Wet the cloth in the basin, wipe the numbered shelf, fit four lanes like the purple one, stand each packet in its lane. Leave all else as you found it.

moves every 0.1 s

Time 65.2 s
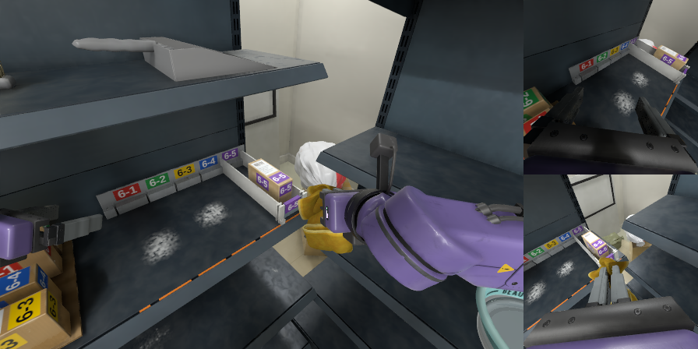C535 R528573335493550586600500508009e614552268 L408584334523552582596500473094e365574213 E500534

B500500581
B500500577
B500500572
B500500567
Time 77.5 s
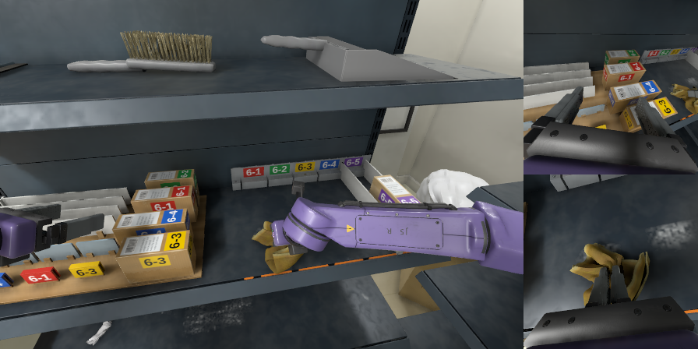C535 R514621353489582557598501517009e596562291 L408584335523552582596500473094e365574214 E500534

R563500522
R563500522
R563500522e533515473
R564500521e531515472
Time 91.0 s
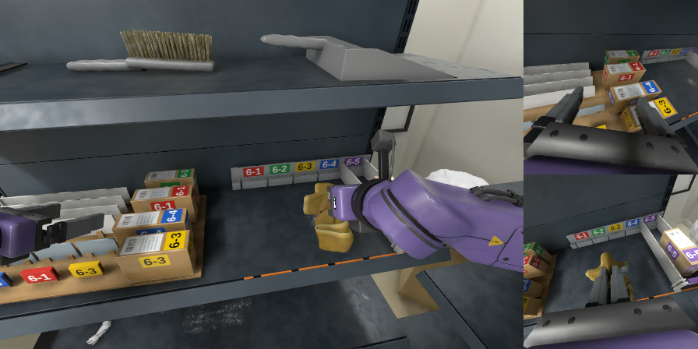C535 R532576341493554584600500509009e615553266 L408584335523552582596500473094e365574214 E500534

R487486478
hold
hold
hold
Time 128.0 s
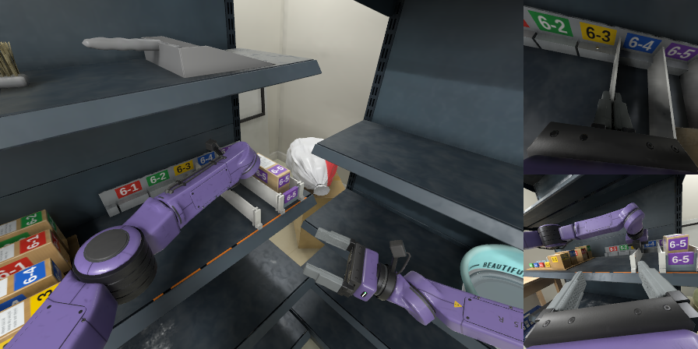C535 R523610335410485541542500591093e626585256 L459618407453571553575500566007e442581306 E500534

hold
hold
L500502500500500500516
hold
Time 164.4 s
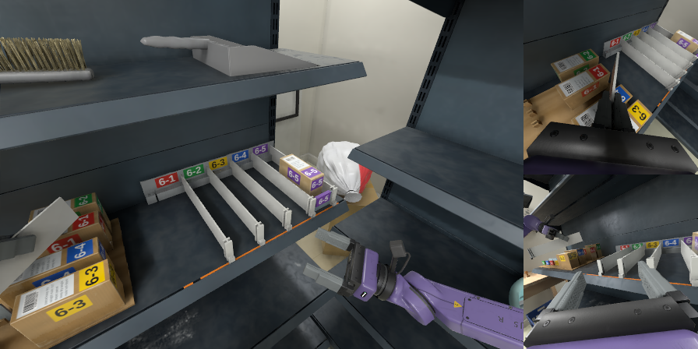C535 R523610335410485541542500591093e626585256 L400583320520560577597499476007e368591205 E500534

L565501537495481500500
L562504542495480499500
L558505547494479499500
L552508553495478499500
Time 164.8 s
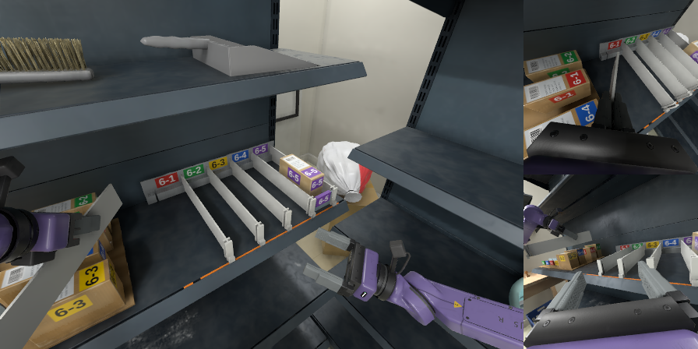C535 R524610335410485541542500591093e626585256 L419585333504565576600498497007e362581231 E500534

L545511558495477499500
L534516563495475499500
L522521566496474500500e537489590
L508527567496474500500
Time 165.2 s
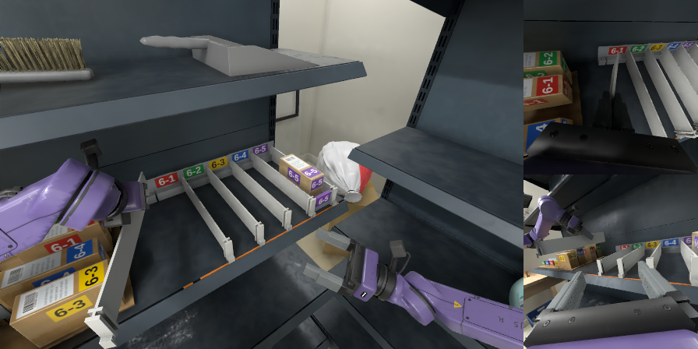C535 R523610335410485541542500591093e626585256 L430590352485569571597498523007e369573265 E500534

L497533567497475501500
L488537565498476501500
L483539561499479501500
L483536550499483501500
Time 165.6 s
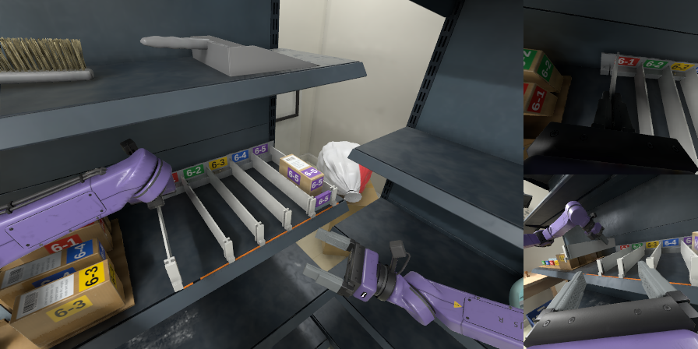C535 R523610335410485541542500591093e626585256 L428601373467570563588499547007e381574283 E500534

L485530538499487501500
L489519523
hold
L495503503500498500500
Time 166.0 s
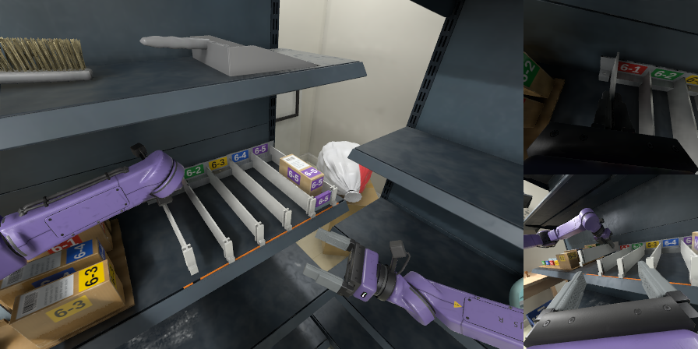C535 R523610335410485541542500591093e626585256 L425607380461570559584500555007e387576288 E500534

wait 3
L500500500
hold
hold
L498505502
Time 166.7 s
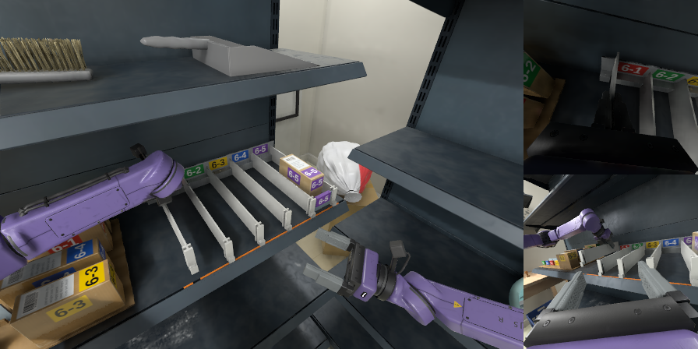C535 R523610335410485541542500591093e626585256 L425607380461570559583500555007e387576289 E500534

L496511504
L496518504
L498521503
L499521501
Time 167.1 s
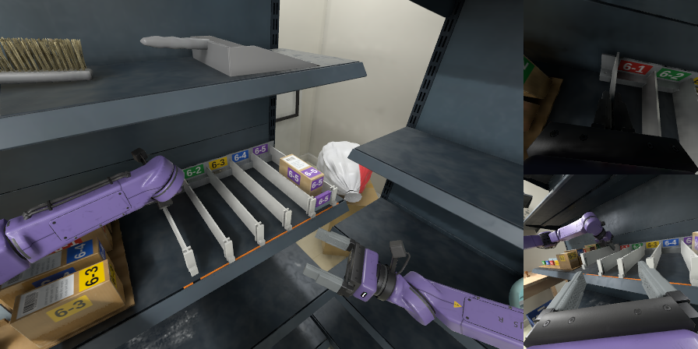C535 R523610335410485541542500591093e626585256 L424612382461570559583500555007e387578289 E500534

L500520499
L500517499
L500515499
L500510500
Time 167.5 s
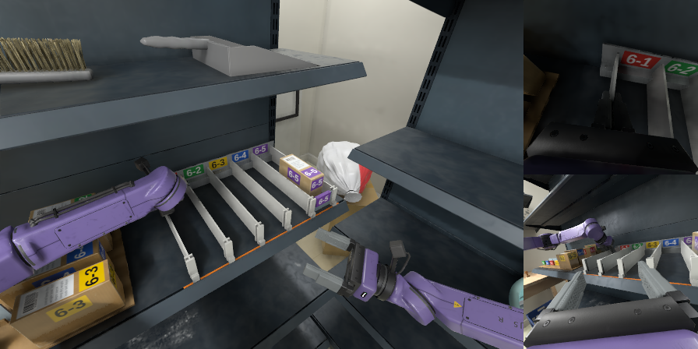C535 R523610335410485541542500591093e626585256 L424618382461570559583500555007e387580289 E500534

hold
hold
hold
hold
L500502500500500500515
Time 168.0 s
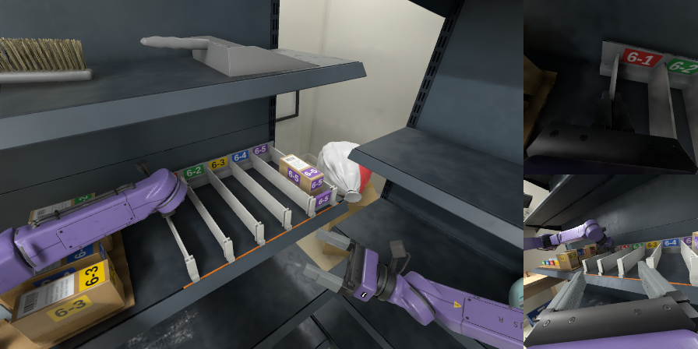C535 R523610335410485541542500591093e626585256 L424619382461570559583500555007e387581289 E500534

hold
hold
hold
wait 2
L500489500
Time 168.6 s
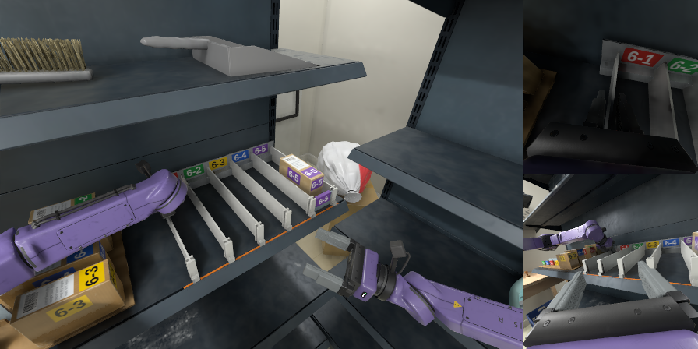C535 R523610335410485541542500591093e626585256 L424619382461570559583500555022e387581289 E500534

L500479500
L501468500e502488501
L501465499e502487501
L497469495499504500500e494491494
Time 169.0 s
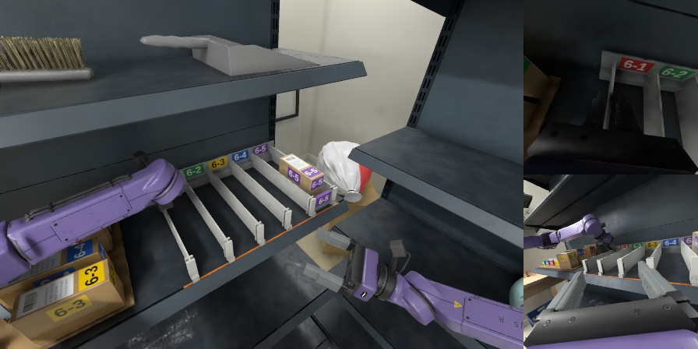C535 R523610335410485541542500591093e626585256 L424611382461570559583500555022e387577289 E500534

L492474489499509500500
L485476480498516499500
L480475472498520499500
L475474465498524499500
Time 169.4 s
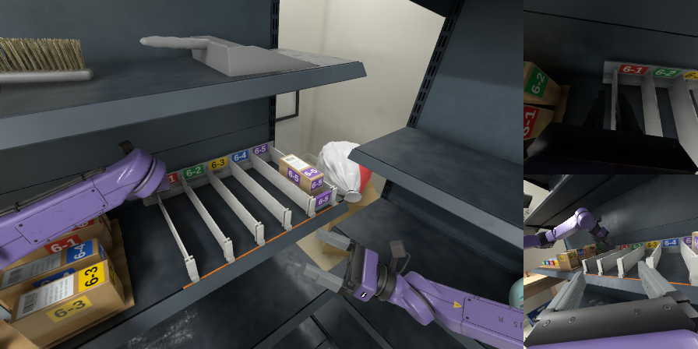C535 R523610335410485541542500591093e626585256 L420603377469572563590500544022e380576282 E500534

L472476460498525500500
L468480456499526500500
L465483454499526500500
L462485451500525500500
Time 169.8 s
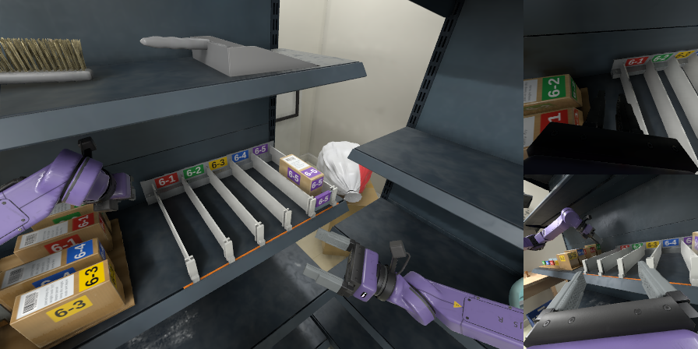C535 R523610335410485541542500591093e626585256 L411596364487573568598501517022e368577263 E500534

L459486449501525500500
L457488447502525500500
L455490446502526499500
L454492446502526499500
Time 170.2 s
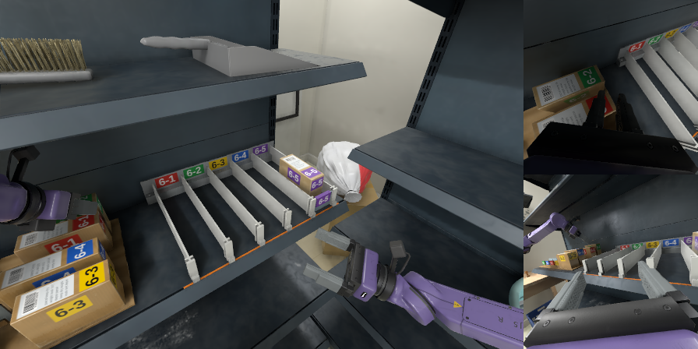C535 R524610335410485541542500591093e626585256 L398593348506572569600501490022e362580237 E500534

L454493447502526499500
L456496447501526499500
L459499448500526499500e509507454
L464503450498526500500e509505464
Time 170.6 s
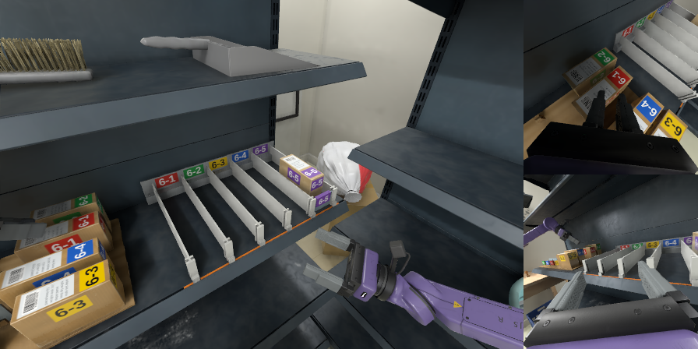C535 R524610335410485541542500591093e626585256 L384591331526570566593501463022e363583217 E500534

L468506453496525501500e506499476
L474509456494525503500
L478513459492524505500
L483518462491524506500
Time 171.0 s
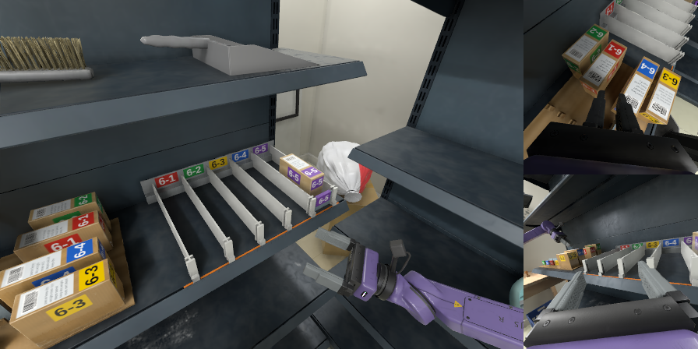C535 R524610335410485541542500591093e626585256 L375593317540574554580501440022e365582210 E500534

L486522465490523508500
L490526469490523509500
L493529472491521509500
L496527478492518508500
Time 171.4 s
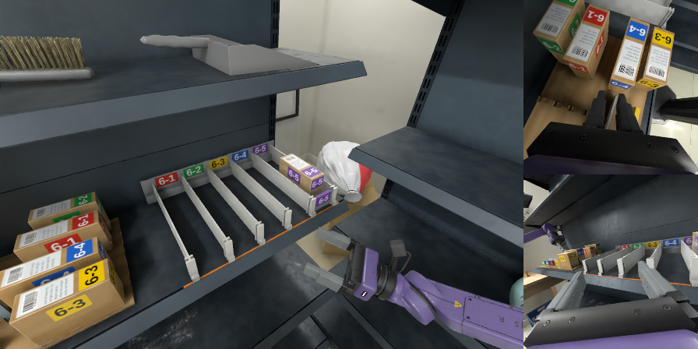C535 R524609335410485541542500591093e626585256 L371600307544582536562501422022e366580209 E500534

L497523484494513506500
L498515490496508504500
hold
hold
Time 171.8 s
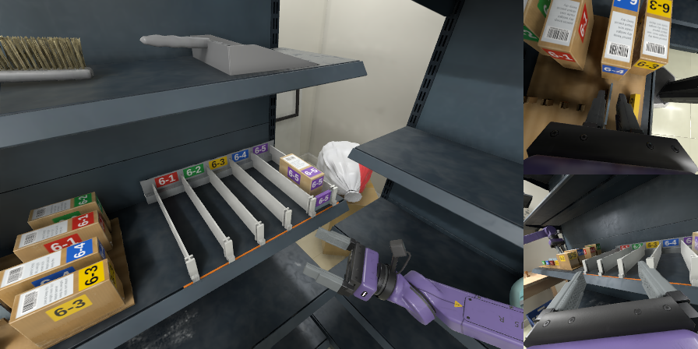C535 R524609335410485541542500591093e626585256 L370606303543586526553500415022e366579209 E500534

hold
hold
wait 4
L500508501
L500516501
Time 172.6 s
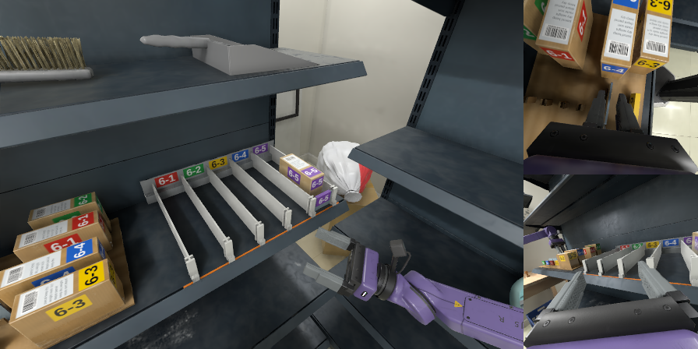C535 R523609335410485541542500591093e626585256 L370607303543587526553500415022e366579209 E500534

L500524501
L500526500e502501494
L500525500e502500494
L501521500
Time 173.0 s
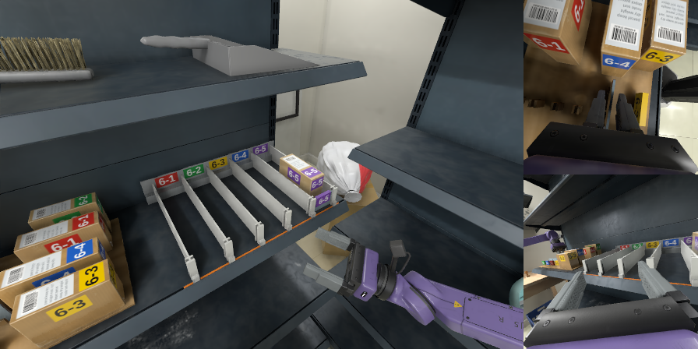C535 R524610335410485541542500591093e626585256 L370615303543586526553500415022e366580208 E500534

L501514500
hold
hold
hold
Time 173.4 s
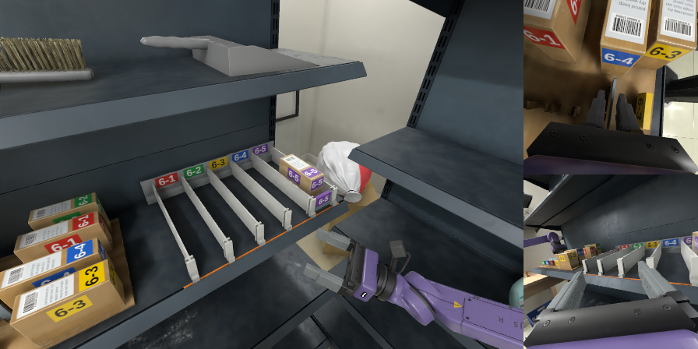C535 R524610335410485541542500591093e626585256 L370618303543586526553499415022e366580207 E500534

L500500500500500501477
hold
hold
hold
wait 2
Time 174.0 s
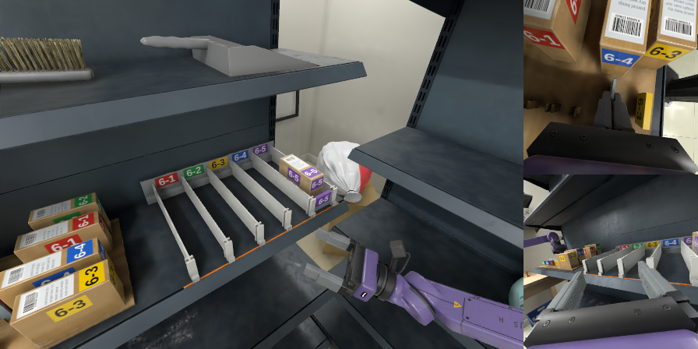C535 R523610335410485541542500591093e626585256 L370618303542587526553500415007e366580207 E500534

L499491501
L499482501
L501476496501500499500
L504476489501502498500
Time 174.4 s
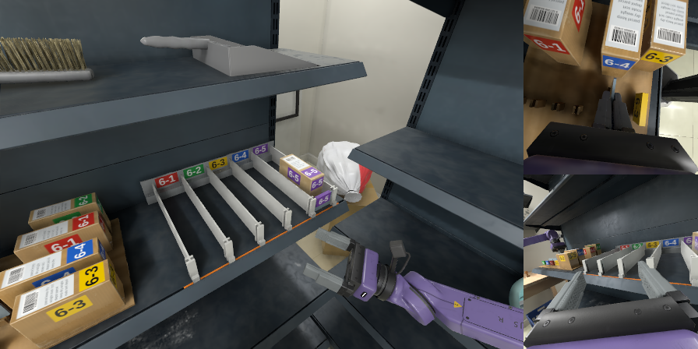C535 R524610335410485541542500591093e626585256 L370613303542587526553500415007e366579208 E500534

L509475477502504497500
L514471467502506495500
L521468459503507494500e516497468
L528465455504508492500e518499467
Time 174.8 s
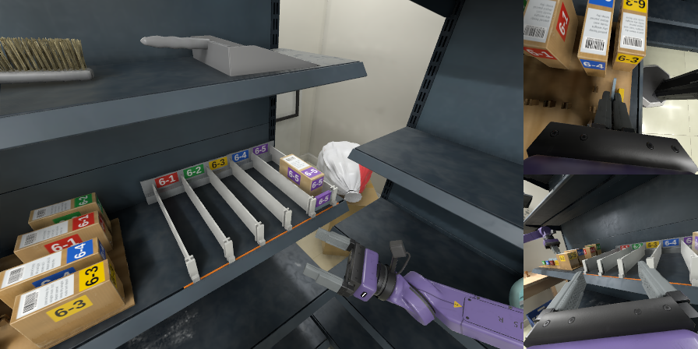C535 R524610335410485541542500591093e626585256 L374604293548584526548500412007e369579201 E500534

L537468457504509491500
L545471463504510491500
L552478474503509492500
L558483486503508493500e507512491
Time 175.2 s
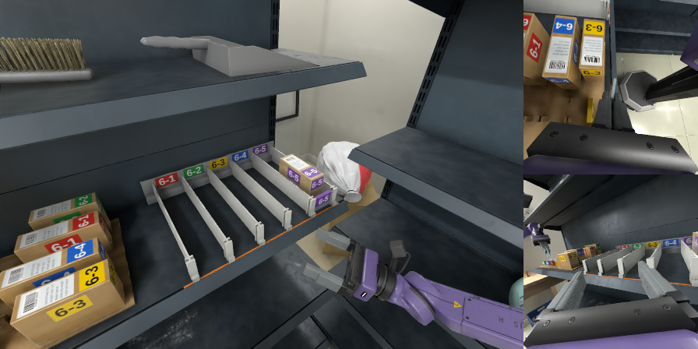C535 R524610335410485541542500591093e626585256 L388595282557578525539501408007e375581192 E500534

L564489501502507495500e499512501
L569493514501505496500
L570497525500504498500
L570500533
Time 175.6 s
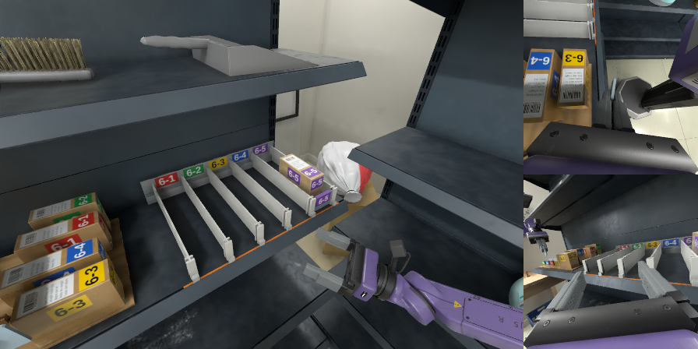C535 R523610335410485541542500591093e626585256 L408593286561576522534500406007e373585195 E500534

L568502539500501500500
L567503542500500501500e474491560
L565503544500500502500e476487569
L565504545500499502500e481485576
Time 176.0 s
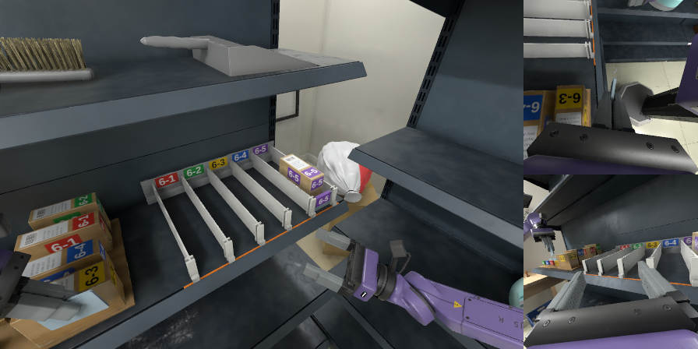C535 R524610335410485541542500591093e626585256 L429594298560577521533500406007e365583213 E500534

L564504547500499502500
L563505548500498502500
L562505549500498502500
L562505549499497502500
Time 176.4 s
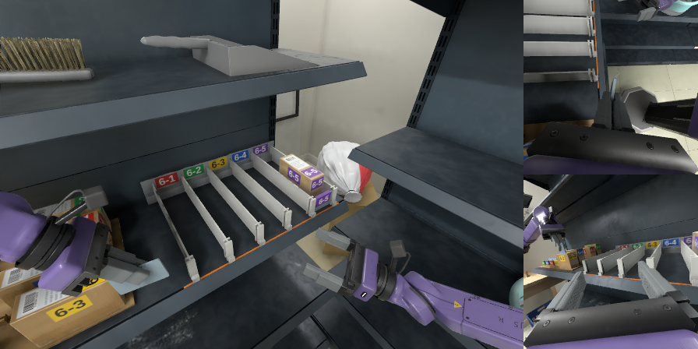C535 R524610335410485541542500591093e626585256 L448596313557579521534500406007e362579240 E500534

L562504549499497502500
L562504549499497503500
L562503550500496503500e538491581
L562503550500496503500e544492575
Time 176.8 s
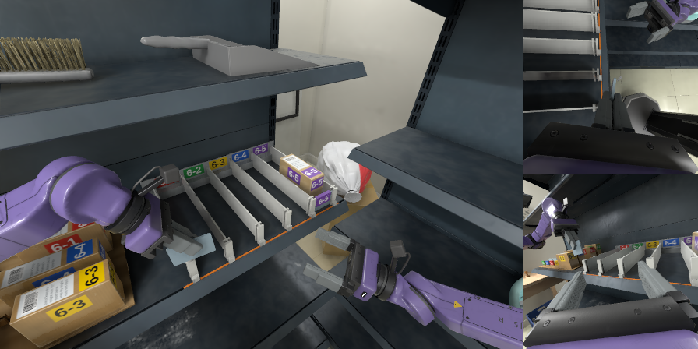C535 R523610335410485541542500591093e626585256 L467597328554582521537499407007e370575267 E500534

L562503549500495502500e549493568
L562503549499495502500
L562502549500494502500
L562502549500494503500
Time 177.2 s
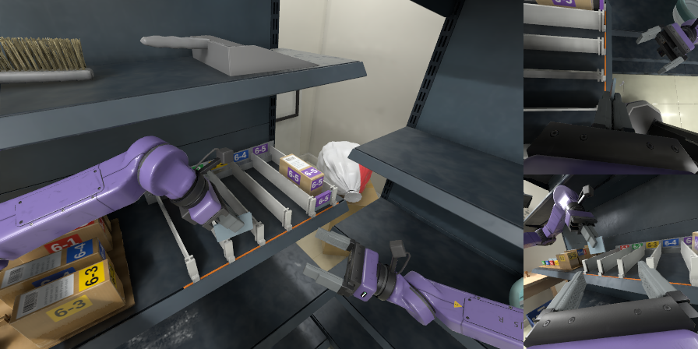C535 R523610335410485541542500591093e626585256 L486598343550583522542499409007e386572287 E500534

L562503549500494503500
L562504548500494502500
L561505548500493502500
L560507548500493502500
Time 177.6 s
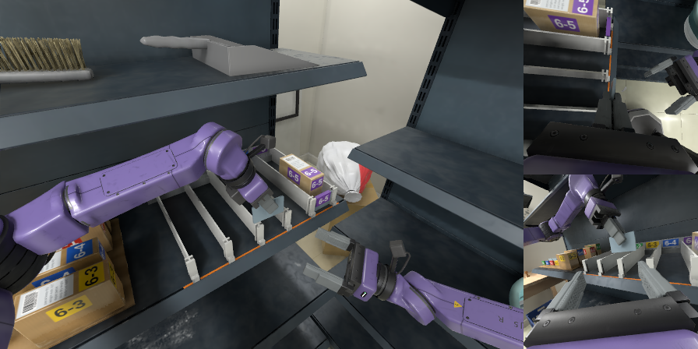C535 R523610335410485541542500591093e626585256 L505599358546585525548499412007e407569300 E500534

L558508547500493502500
L554510543500493502500
L545510536500494502500
L535508528500495501500
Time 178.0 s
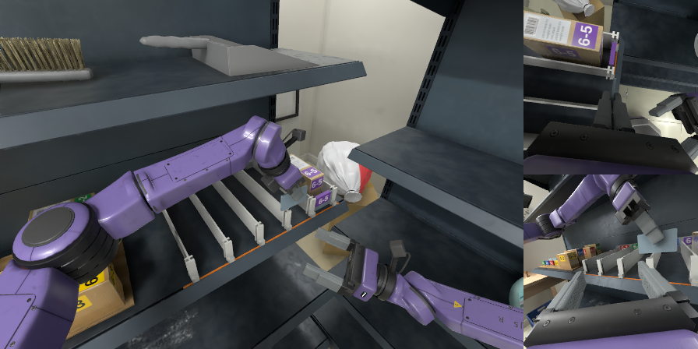C535 R523610335410485541542500591093e626585256 L521602371542587526553500415007e430568305 E500534

L521506518
L511503509
hold
hold
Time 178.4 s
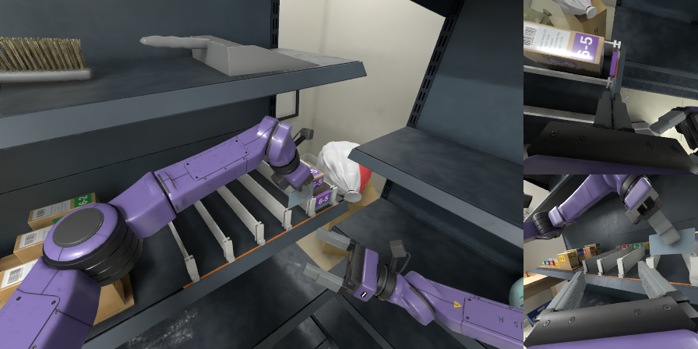C535 R523610335410485541542500591093e626585256 L525603374542587528555500417007e440568305 E500534

hold
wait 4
L500503501
L500507502
L500511502
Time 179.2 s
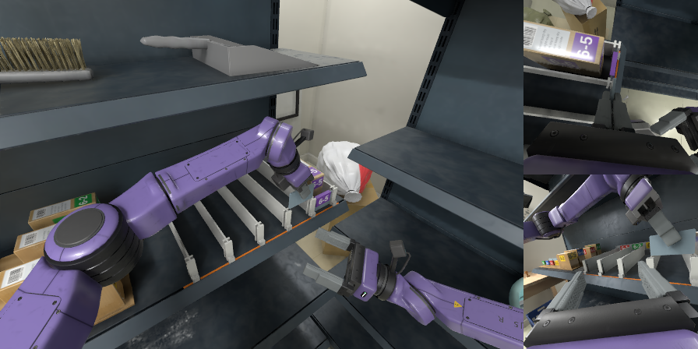C535 R523610335410485541542500591093e626585256 L526604374542587528555500417007e440569305 E500534

L500512502
hold
L500505500
hold
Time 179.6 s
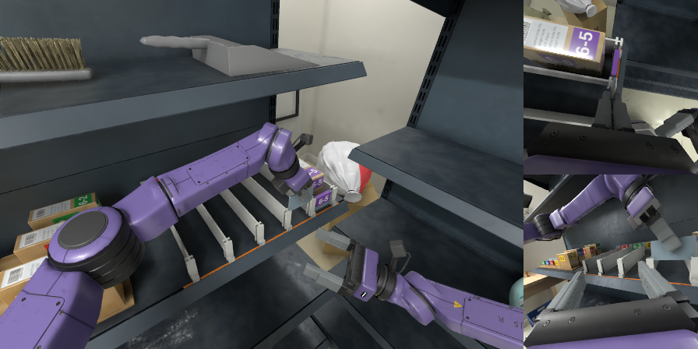C535 R523610335410485541542500591093e626585256 L526607375542587528555500417007e440570305 E500534

hold
hold
L500509500
L500519500
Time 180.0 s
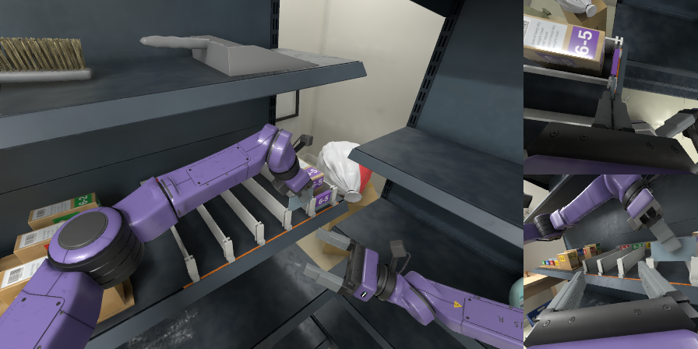C535 R523610335410485541542500591093e626585256 L526608375542587528555500417007e440571305 E500534

L500529500
L500532500
L500529499
L500523499
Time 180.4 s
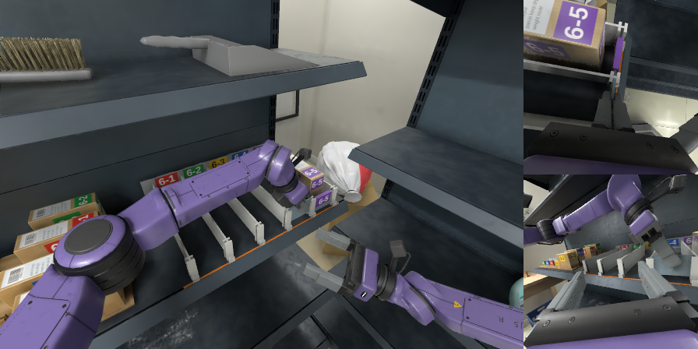C535 R523610335410485541542500591093e626585256 L526617375542587528555500417007e439575306 E500534

hold
L499507500500500500515
hold
hold
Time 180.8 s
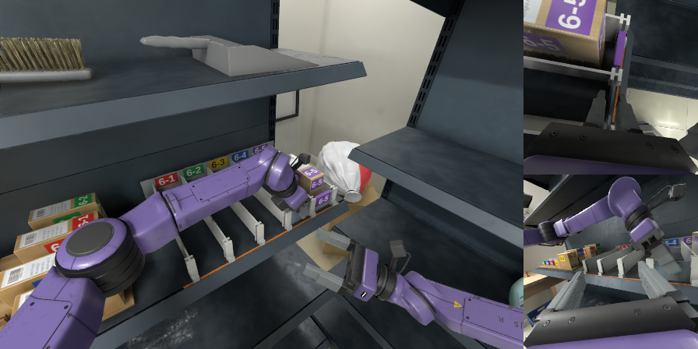C535 R523610335410485541542500591093e626585256 L526620375542587528555500417022e438577306 E500534

hold
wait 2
L500489500
L501478500
L502469500
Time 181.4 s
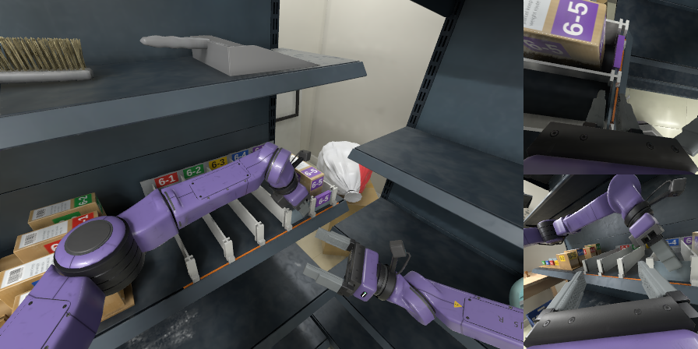C535 R523610335410485541542500591093e626585256 L526616375542587528555500417022e438576306 E500534

L501467500
L494473496
L484481490
L469485482500501500500
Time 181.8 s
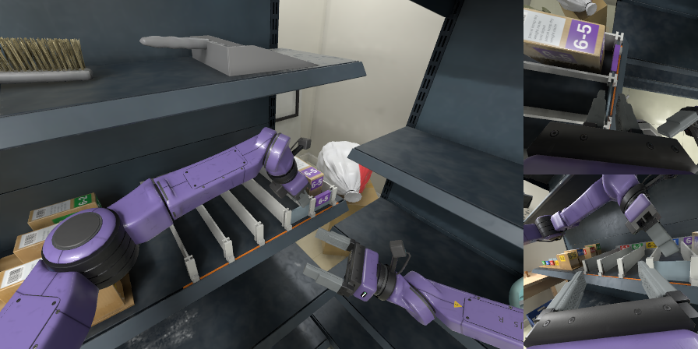C535 R523610335410485541542500591093e626585256 L523608373542587528555500417022e437571305 E500534

L456484475
L445483468501502499500e430496490
L439484464e426499484
L436487461
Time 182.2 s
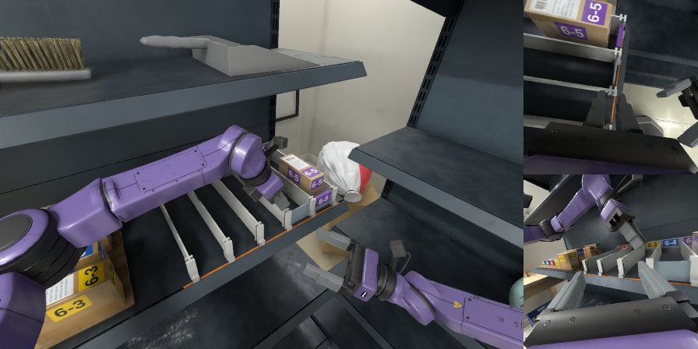C535 R523610335410485541542500591093e626585256 L507603364543586528554501416022e417569303 E500534

L435489461500501499500
L435491460500501499500
L435492459501502498500
L435494459
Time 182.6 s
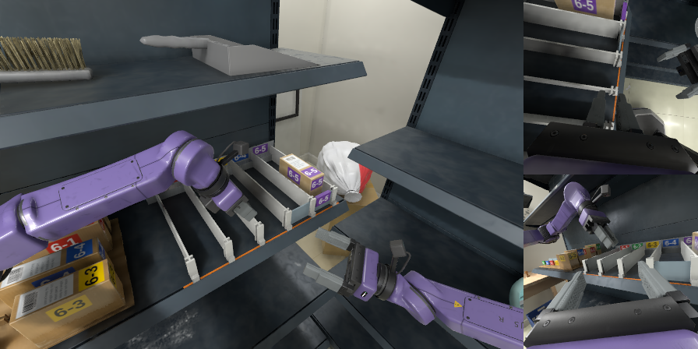C535 R523610335410485541542500591093e626585256 L487600352545585529553501415022e395570294 E500534

L435494459501502498500
L436495458501501498500
L436495457501501497500
L437495457501501497500
